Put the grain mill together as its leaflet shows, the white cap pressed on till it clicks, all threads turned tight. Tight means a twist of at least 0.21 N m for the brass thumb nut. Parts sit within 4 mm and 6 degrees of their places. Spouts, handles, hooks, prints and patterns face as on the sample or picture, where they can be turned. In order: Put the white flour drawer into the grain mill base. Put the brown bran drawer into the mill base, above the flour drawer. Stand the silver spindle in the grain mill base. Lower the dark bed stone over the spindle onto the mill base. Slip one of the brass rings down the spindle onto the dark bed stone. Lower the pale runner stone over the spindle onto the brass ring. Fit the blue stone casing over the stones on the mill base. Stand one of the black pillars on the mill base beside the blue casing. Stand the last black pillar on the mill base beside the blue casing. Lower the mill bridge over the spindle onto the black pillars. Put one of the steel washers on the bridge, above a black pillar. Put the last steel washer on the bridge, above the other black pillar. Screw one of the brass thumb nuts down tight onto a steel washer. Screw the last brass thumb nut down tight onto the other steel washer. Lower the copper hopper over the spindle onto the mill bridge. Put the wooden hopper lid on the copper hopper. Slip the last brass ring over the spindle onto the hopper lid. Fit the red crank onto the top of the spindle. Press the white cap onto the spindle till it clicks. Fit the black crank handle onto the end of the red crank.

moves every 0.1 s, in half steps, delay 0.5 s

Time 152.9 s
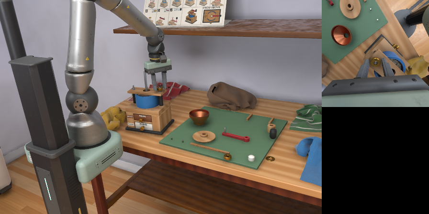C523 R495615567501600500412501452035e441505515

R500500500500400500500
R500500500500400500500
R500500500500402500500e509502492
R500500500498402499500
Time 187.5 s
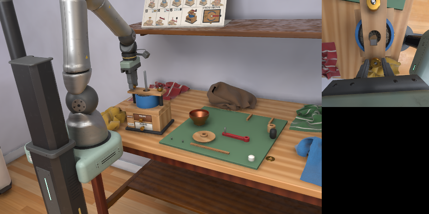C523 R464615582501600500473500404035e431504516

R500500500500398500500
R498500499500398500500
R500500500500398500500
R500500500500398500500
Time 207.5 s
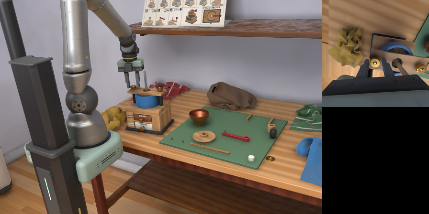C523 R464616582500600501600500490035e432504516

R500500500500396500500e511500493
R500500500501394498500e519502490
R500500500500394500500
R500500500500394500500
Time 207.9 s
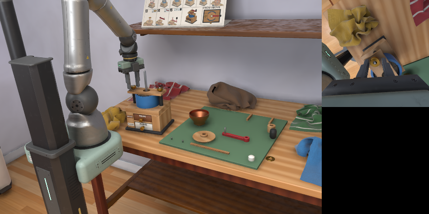C523 R464616582500600500576500565035e433504515

R500500500500402500500
R501500498500440500500
R500500500500480500500
hold
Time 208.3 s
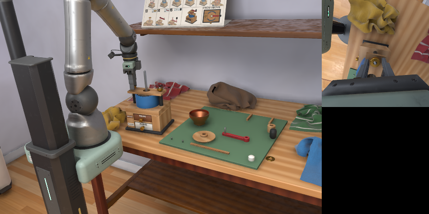C523 R464616582500600500505500600035e436504514

R500500500500500500465
hold
hold
hold
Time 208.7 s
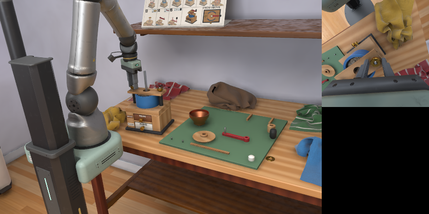C523 R464616582500600500443500582035e446506510

hold
hold
R500500500500546500500
R500500500500592500500
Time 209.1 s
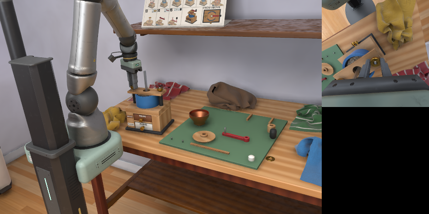C523 R464616582500600500442500581027e446506510

R500500500500610500500
R500500500500610500500
R500500500500608500500
R500500500500608500500
R500500500500610500500
R502500501500610500500
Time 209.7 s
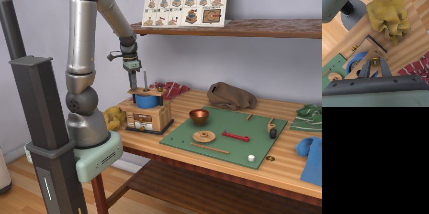C523 R464616582499600500472500596026e440505512

R502500501498608499500
R502500501500610500500
R502500501500610500500
R502500501500608500500
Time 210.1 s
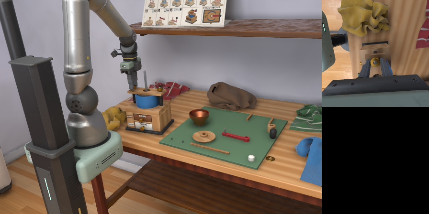C523 R464616582499600501552500585026e433504515

R502500501500608500500
R502500501500610500500
R503500503500610500500
R503500503500610500500
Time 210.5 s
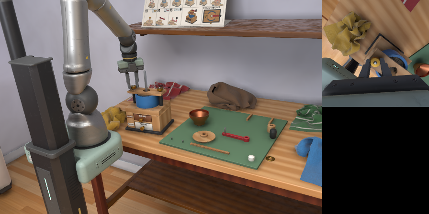C523 R464616581500600500598500518026e432504516

R503500503500608500500
R504500501500608500500
R503500500500610500500
R503500500498610499500
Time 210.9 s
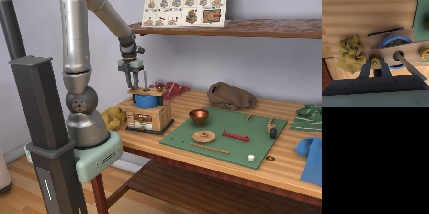C523 R463616581500600500580500440026e432504516

R503500500498610499500
R503500500498606499500
R500500500500468500500
hold
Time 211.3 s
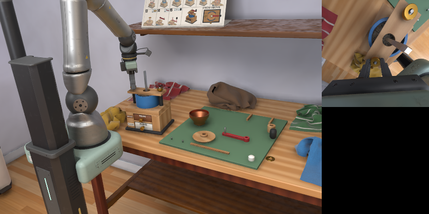C523 R463616582500600500509500400026e432504516

hold
hold
hold
R499500502502498501510
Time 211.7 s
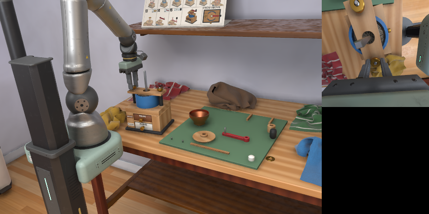C523 R464616581500600499434499425027e432504516

R499500502502498501508
R497500500500500500500
hold
R500500500
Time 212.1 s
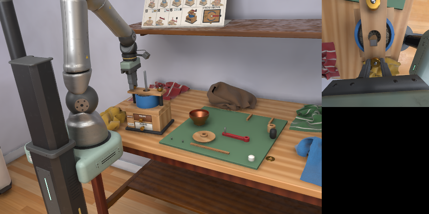C523 R464616582500600499462499407026e432504516

hold
hold
R500468500500496500500
R500436500500492500500
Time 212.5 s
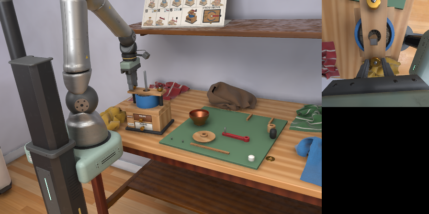C523 R463616582500600500463500407034e432504516

R504416498500484500500
R517416496500476500500
R547450490500472500500
R576496483500470500540
R595530480500474503540
R590546479499480502540
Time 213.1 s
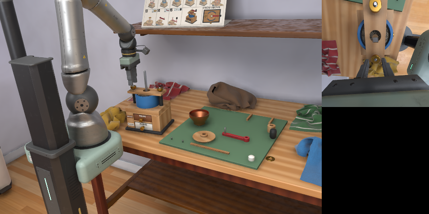C523 R463609582500600500466500406034e425503515

R589556477500482500534
R589558480501482498500
R586558480501482498500e597520499
R586558480498480499500
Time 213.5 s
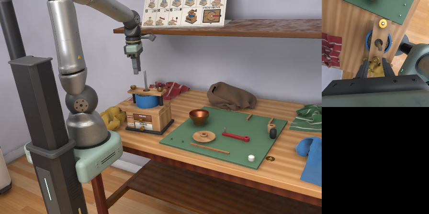C523 R473599579500600500485500401052e423503514

R587558479500480500500
R586558480501480498500
R587558479501484498500
R586558480501486498500
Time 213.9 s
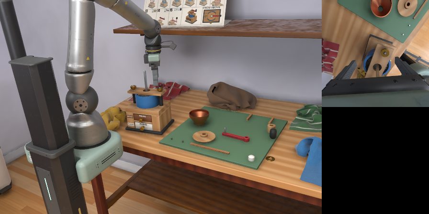C523 R493610575499600500501500400108e442505516

R585560482498486499500
R581560481498484499500e575552494
R560552487501482498500
R539540491501482498500
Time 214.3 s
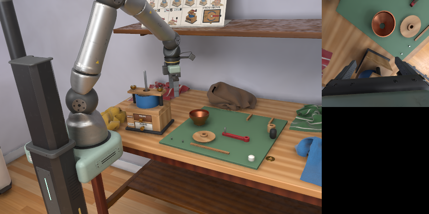C523 R512623570499600500516500401108e464512515

R518522497
R506508499500496500500
hold
hold
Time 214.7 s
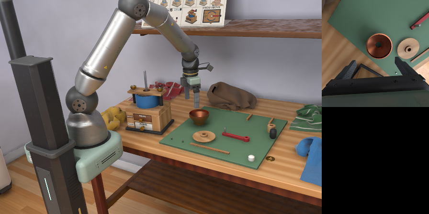C523 R531636566499600499527500404108e481523514

hold
hold
hold
R497498500
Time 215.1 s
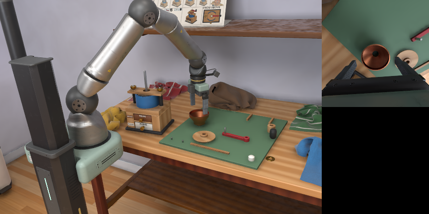C523 R536642564499600500536500407108e487527514

hold
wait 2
R503520500
R504540498500502497500
R503540500
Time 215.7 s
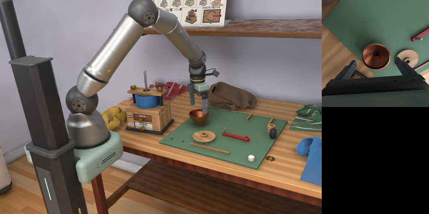C523 R536642564499600500536500407108e487527514

R500528500
R500516500
hold
hold
R500500500500500500460
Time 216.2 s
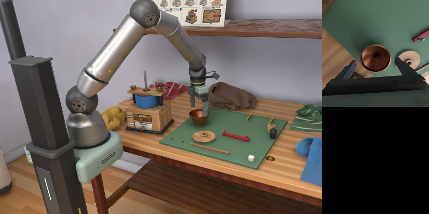C523 R536646564500600500535500406108e488529515

R500500500500500500460
R500500500500500500460
R500500500500500500490
R500500500500500500490
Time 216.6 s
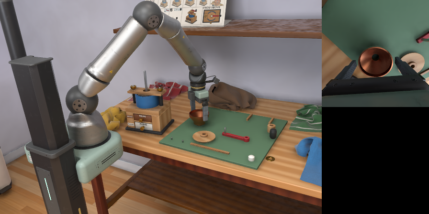C523 R536650564500600500535500406108e490530516

R500500500500500500490
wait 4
R500468500500498500500
R500434500500496500500
R494410501500494500500e461464478
R489402501500492500500e455460476
R473402504500492500500
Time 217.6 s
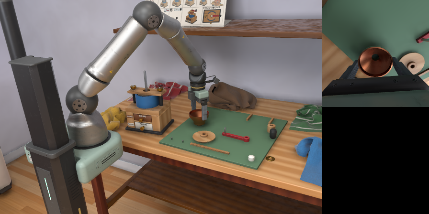C523 R536650564500600500535500406091e490530516

R457406508500492500500
R448412509499492502500
R443416510499492502500
R437420510500494500500
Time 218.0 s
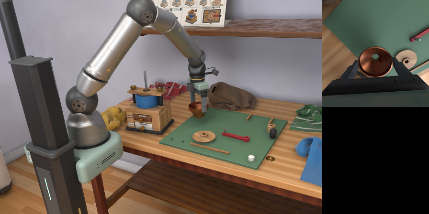C523 R536638564500600500538500407091e484525513

R433420512502494501500
R430424512500494503500
R430426512499494502500
R429426514500494500500
